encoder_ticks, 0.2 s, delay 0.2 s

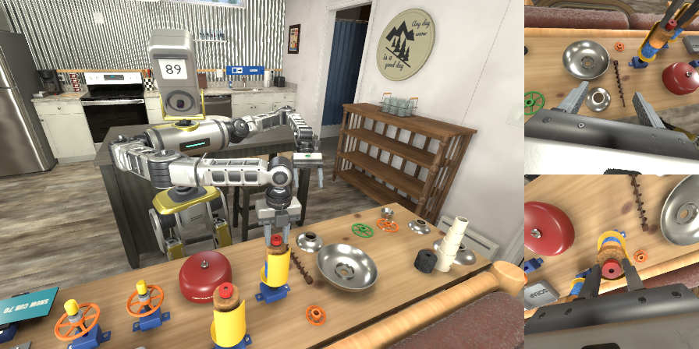R joints 97 -5 -92 43 -84 93 -106, 551 23 222, 0 0 -100, 44 90 0, 38. L joints 39 97 -37 127 -83 43 -3, 421 294 247, 58 -41 -71, -58 -82 0, 79. Torso joints 440. Base. Camera 933 -339 685, -70 56 -45, 62 79 2
3153,1992,1005,2534,1096,3111,840,38,2490,3147,1625,3496,1108,2543,2015,79,440,0,0,2048

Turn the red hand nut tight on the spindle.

3150,1992,1013,2533,1090,3114,542,0,2490,3147,1625,3496,1107,2543,2015,79,440,0,0,2048
